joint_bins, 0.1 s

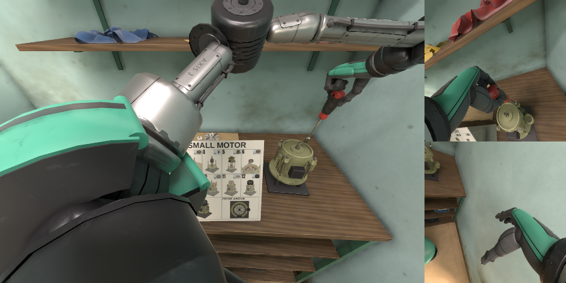R joints 113 106 -59 127 -72 99 -161, 260 -377 480, 0 0 -100, 99 14 0, 96, tips 15 -12 123, 21 106 124, 4 106 125, -13 107 122, -28 104 102. L joints 119 24 -116 70 72 -97 111, 617 238 390, 19 12 -97, -32 -93 -18, 14, tips 14 -26 124, 15 -66 125, 7 -45 63, -10 -43 56, -22 -42 51. Torso joints 416. Base. Head 57 39. Camera 51 70 587, 42 65 -63, 84 -55 -1

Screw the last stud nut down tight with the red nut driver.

128 128 127 127 127 128 128 255 128 128 128 128 128 128 128 128 128 128 128 128 128 128 128 129 144 132 141 126 152 89 0 128 128 128 128 128 128 128 128 128 128 128 128 128 128 128 128 128 128 128 128 128
